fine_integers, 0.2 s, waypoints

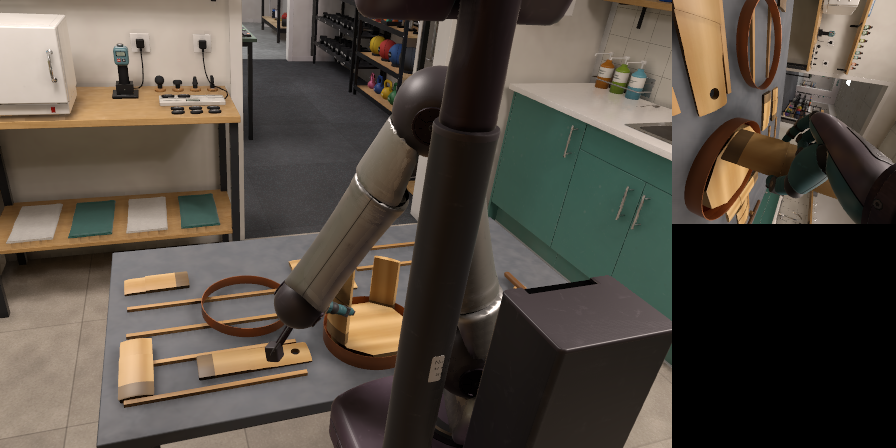R 359 93 127, 26 -78 -57, 95 32 0, 37, tips 15 10 124, 14 78 125, 6 45 63, -10 42 56, -22 42 51. Base. Camera -414 386 729, 83 -30 -47, -30 -95 7
35913,9347,12745,13236,18359,-6883,3726,1522,951,12439,1447,7823,12495,635,4530,6285,-992,4209,5603,-2186,4208,5068,0,0,0

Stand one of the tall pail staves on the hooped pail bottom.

35964,9352,12106,13191,18369,-6879,2196,1565,2211,12356,1576,6596,12343,637,4457,6249,-1040,4157,5669,-2135,4167,5089,6,-16,-1
